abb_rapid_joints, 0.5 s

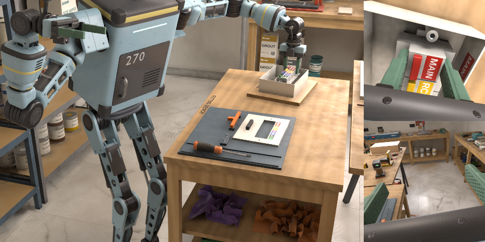R joints 34 54 52 129 -88 79 -6, 371 -438 1332, 91 40 -7, 41 -90 15, 110. L joints 78 90 -74 79 -87 76 94, 356 672 932, 2 0 -100, 97 26 1, 44. Torso joints 472. Base. Camera 1456 -1218 1678, -62 65 -43, 73 69 -1
T_ROB_R: MoveAbsJ [34.2,54.0,52.4,128.6,-88.4,79.3,-6.0], vmax, fine, tool0;
T_ROB_R: g_MoveTo 110.0;
T_ROB_L: MoveAbsJ [78.3,90.4,-73.8,79.4,-87.1,76.3,93.7], vmax, fine, tool0;
T_ROB_L: g_MoveTo 44.3;
Set_torso [472.1];
Set_base [0.0,0.0,0.0];

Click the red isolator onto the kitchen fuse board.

T_ROB_R: MoveAbsJ [34.5,54.5,51.9,128.8,-88.6,79.0,-5.5], vmax, fine, tool0;
T_ROB_L: MoveAbsJ [77.6,89.6,-74.2,78.2,-86.8,75.4,92.7], vmax, fine, tool0;
T_ROB_L: g_MoveTo 34.4;
Set_torso [471.0];
Set_base [0.2,-0.1,0.0];
